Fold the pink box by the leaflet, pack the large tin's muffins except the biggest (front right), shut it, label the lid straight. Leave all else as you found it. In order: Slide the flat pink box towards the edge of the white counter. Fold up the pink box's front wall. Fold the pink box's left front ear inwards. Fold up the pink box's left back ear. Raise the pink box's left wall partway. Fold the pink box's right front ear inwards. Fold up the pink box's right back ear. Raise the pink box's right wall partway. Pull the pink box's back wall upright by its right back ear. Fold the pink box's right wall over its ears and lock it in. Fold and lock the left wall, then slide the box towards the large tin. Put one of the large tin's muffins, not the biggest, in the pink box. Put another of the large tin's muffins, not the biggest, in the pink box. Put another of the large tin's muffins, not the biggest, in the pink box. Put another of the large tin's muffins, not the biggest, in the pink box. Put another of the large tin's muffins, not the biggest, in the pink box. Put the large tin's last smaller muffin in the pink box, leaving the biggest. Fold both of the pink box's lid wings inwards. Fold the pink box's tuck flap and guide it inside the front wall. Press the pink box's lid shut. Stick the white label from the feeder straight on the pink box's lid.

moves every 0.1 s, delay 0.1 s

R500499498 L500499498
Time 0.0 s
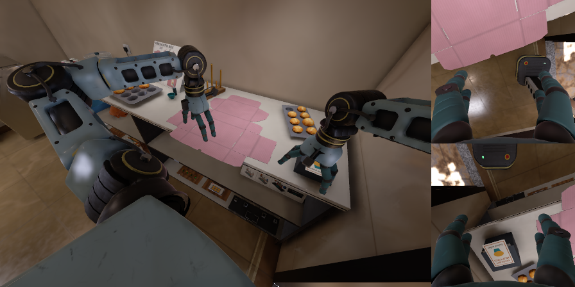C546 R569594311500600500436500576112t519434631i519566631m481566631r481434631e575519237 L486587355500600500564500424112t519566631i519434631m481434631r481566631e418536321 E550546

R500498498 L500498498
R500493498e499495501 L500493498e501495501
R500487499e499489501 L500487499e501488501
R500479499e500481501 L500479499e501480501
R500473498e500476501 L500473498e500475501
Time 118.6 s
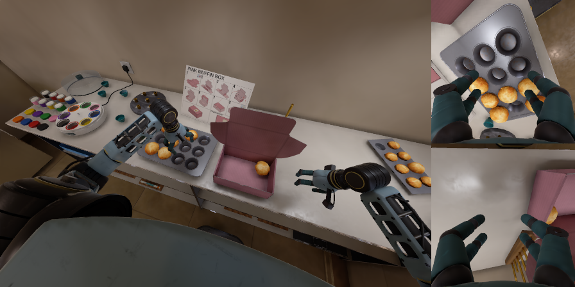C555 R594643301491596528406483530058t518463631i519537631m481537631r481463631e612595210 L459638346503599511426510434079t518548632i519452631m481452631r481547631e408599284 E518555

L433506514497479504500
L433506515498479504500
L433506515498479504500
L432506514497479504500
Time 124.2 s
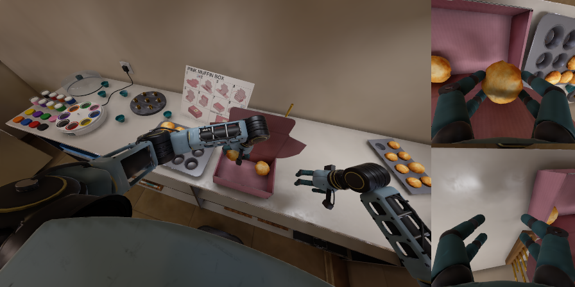C555 R594643300491596528406483530058t518463631i519537631m481537631r481463631e611595210 L524637333480595524407474527055t518535631i519464631m481465631r481534631e457591309 E518555

Li500503500
L499499499
hold
L499502499t500498500
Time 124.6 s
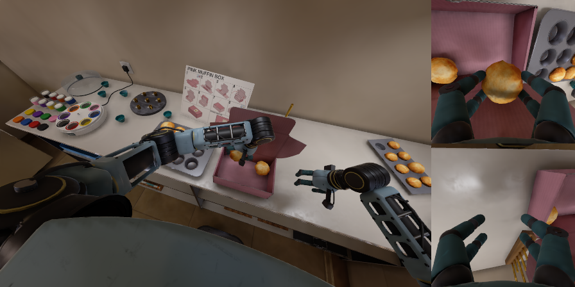C555 R594643300491596528406483530058t518463631i519537631m481537631r481463631e612595210 L526637333481595524408474530055t518535631i519464631m481465631r481533631e461590308 E518555

L497516502
L494533505
L492545507m500502500r500498500
L492549507
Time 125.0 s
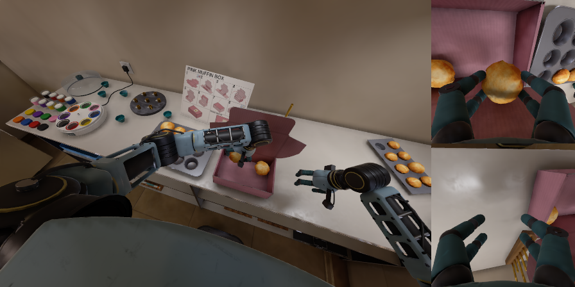C555 R594643300491596528406483530058t518463631i519537631m481537631r481463631e611595210 L525643334481595524408474530054t518535631i519464631m481465631r481533631e460592308 E518555

L493543506
L494535504
L495528503
L495523503
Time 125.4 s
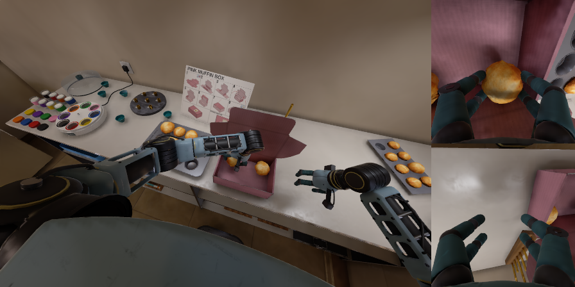C555 R594643300491596528406483530058t518463631i519537631m481537631r481463631e612595210 L523657336481595524408474530054t518534631i519464631m481465631r481533631e460595305 E518555

L497515502t500501500i500500499m500499500r500501500
L498508501t500506500i500495500m500494500r500507500
Lt500509500i500492500m500491500r500510500
Lt500508500i500492500r500509500
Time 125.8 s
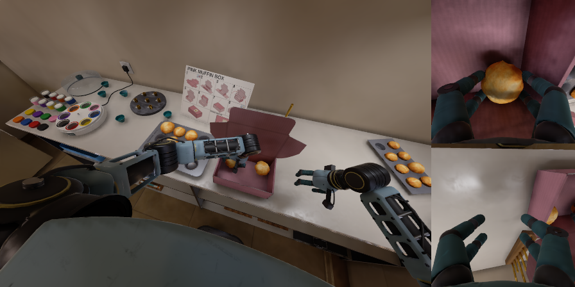C555 R594643300491596528406483530058t518463631i519537631m481537631r481463631e612595210 L523662337481595524408474530060t518538631i519462631m481462631r481537631e460596304 E518555

Li500495500
hold
hold
L499497499
L500488498
